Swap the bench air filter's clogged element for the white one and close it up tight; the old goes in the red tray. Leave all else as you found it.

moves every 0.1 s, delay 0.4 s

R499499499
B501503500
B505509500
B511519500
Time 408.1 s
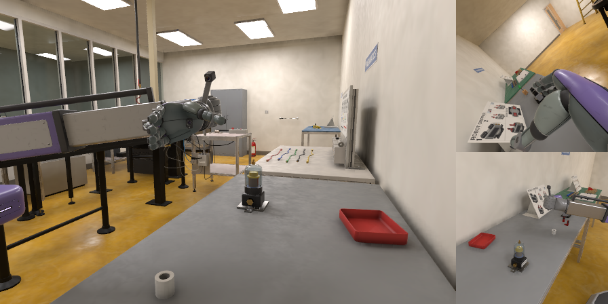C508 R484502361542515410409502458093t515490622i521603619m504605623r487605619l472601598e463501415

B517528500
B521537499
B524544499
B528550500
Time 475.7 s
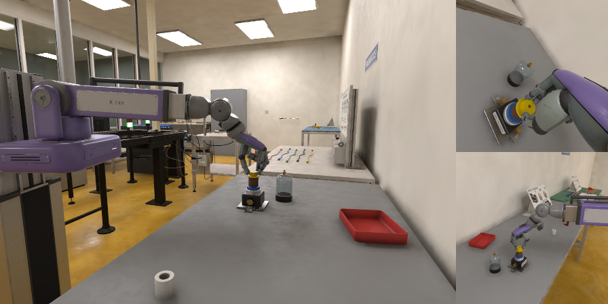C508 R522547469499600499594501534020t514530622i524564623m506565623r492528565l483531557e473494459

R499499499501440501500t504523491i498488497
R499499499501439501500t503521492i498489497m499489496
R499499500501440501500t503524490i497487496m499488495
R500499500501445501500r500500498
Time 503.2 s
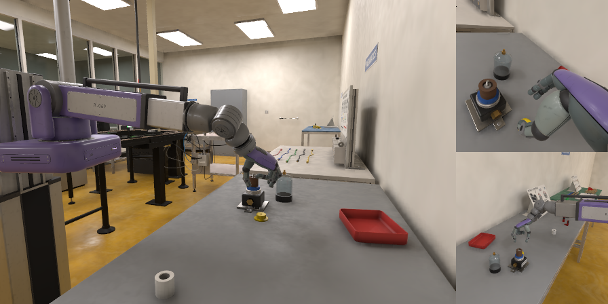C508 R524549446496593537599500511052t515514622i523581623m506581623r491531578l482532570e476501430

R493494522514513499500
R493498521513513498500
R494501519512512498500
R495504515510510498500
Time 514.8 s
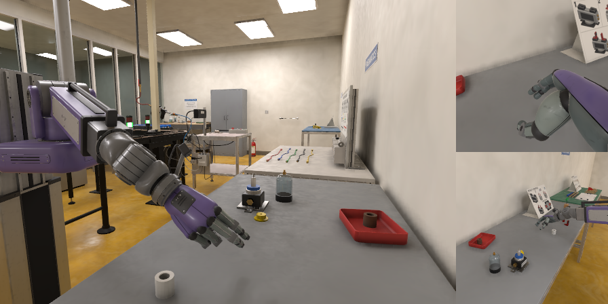C508 R497557372563570534548500412054t515513622i523582623m506582623r492532578l482532570e432517396

R464509481500503501500
R476510487500503501500
R488507493
hold
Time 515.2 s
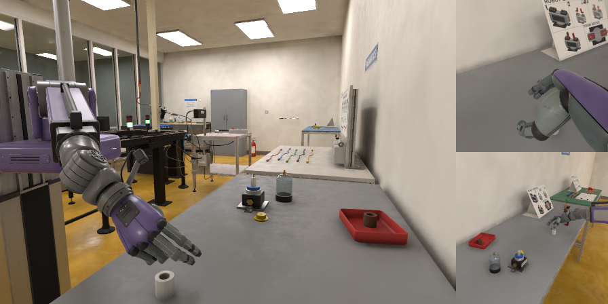C508 R476559362565570530542500409054t515513622i523582623m506582623r492532578l482532570e416519390

hold
hold
hold
hold
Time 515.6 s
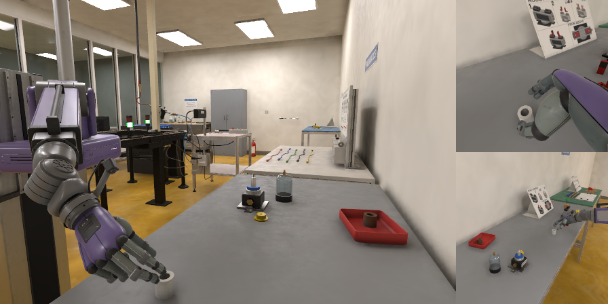C508 R468562357565570528539500408054t515513622i523582623m506582623r492532578l482532570e411521388

hold
R501500501
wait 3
R503506501
R507512502t500502500i500502500m500498500
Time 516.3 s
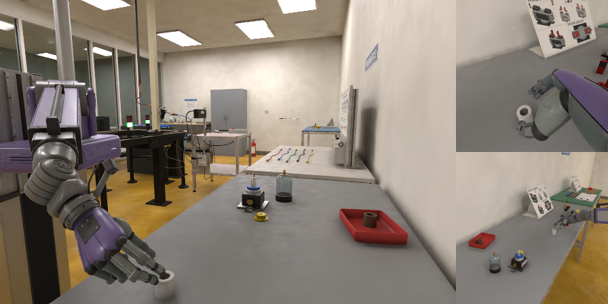C508 R468562357565570528539500408054t515513622i523582623m506582623r492532578l482532570e411521388

R508516503t500504500i500499500m500496500
R507516503
R505515502
R504512502
R502507501i500499500
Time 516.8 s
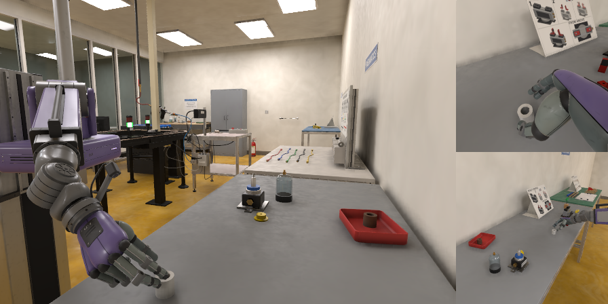C508 R470565357565570528539500408053t515514622i523583623m506581623r492532578l482532570e413524389

Rt500496500
Ri500499500
Rt500497500i500497500m500498500
Ri500494500m500495500
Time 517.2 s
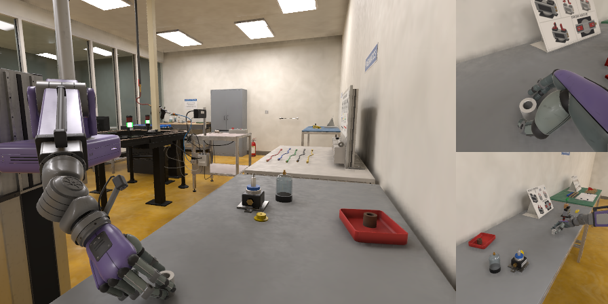C508 R472571358565570528539500408048t515517622i523581623m506578623r492532578l482532570e414528389

Ri500492500m500491500
Ri500493500m500490500
Ri500492500m500495500
Rt500503500i500496500m500499500
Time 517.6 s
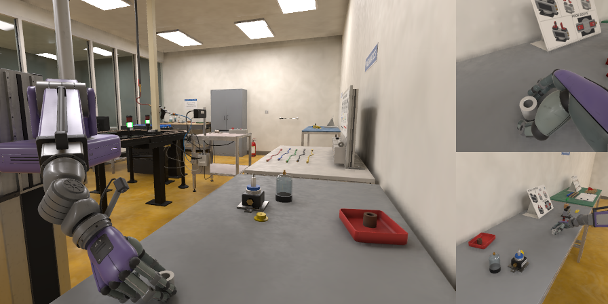C508 R472571358565570528539500408050t515514622i523579623m506577623r492532578l482532570e414529389

Rt501509499i500494499m500498499r500499498l500500499
Rt500503500i500497500m500498500r499500500l500500501
Rt500504500
Rt500504500
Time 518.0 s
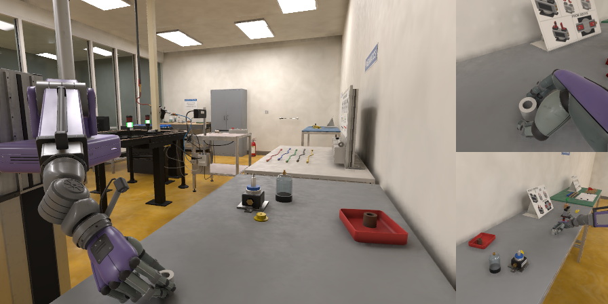C508 R472571358565570528539500408040t515514622i523570623m506568623r492532578l482532570e414528389

Rt500506500
Rt500506500r501500499
Rt500504499i500494499m500497499
Rt501510497i499490498m500493498r501499496l501500498
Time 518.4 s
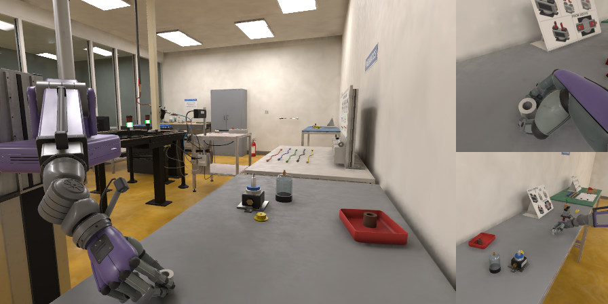C508 R472571358565570528539500408032t515519622i523566623m506566623r491531579l482532570e414528389

Rt501517495i499487497m500490496l502499496
Rt502520495r500499496
Rt502520494r500499496l502499496
Rr500499496l501499496
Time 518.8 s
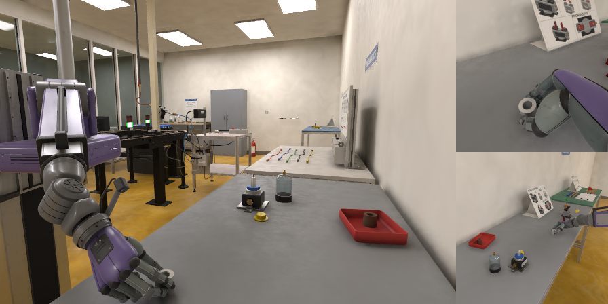C508 R472571358565570528539500408028t515522622i524565623m506565623r492532578l482532570e414528389

Rt502517495i499492498m499494498r500499496l501499496
Rt501514497i499493499m499495499r500499496l501499496
Rr500499496l501500496
Rm500494498r500499496
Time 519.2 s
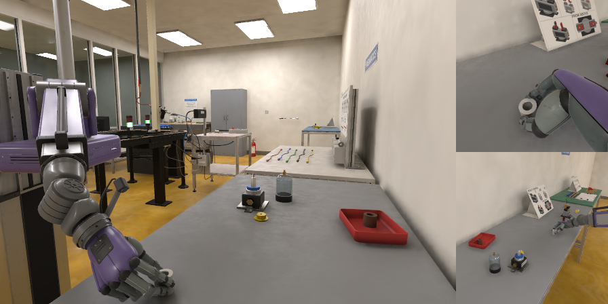C508 R472571358565571528539500408026t515523622i524563623m507564622r492530573l483531565e414528389

R500494500i498491498r500499496
R500484500i498493498r500499496l500501498
R504471504500497500500
R511460510500494500500
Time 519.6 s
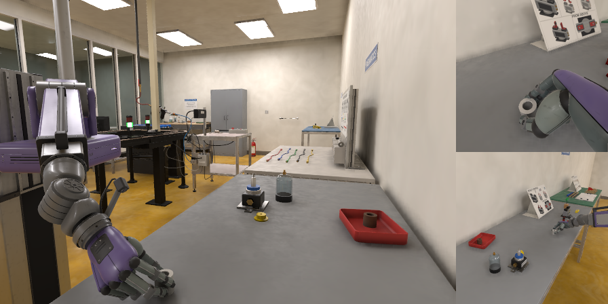C508 R472571358565570528539500408027t515522622i524563623m506565623r492529569l484530560e414528389

R520458518499491500500t503516496i499492499r499500497l500500499
R529462526499489500500t503517495i499491498m500493497
R536468533500489500500t503519494i499490498m499492497
R539474538500489500500t502520494i499489497r500501498
